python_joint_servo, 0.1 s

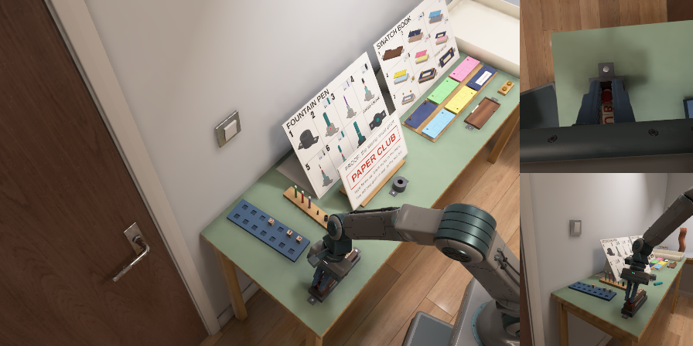R joints -20 30 -22 113 53 45 65, 545 109 69, 10 40 -91, 97 -25 0, 12. Torso joints 455. Base. Camera 350 627 1389, 33 -48 -81, -88 -47 -7
arm.servo_j([-0.350, 0.526, -0.386, 1.968, 0.921, 0.793, 1.142])
arm.gripper.move(0.012)
torso.move(0.455)
base.move(0.000, 0.000, 0.000)

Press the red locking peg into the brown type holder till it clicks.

arm.servo_j([-0.347, 0.534, -0.380, 1.972, 0.931, 0.780, 1.130])
arm.gripper.move(0.000)
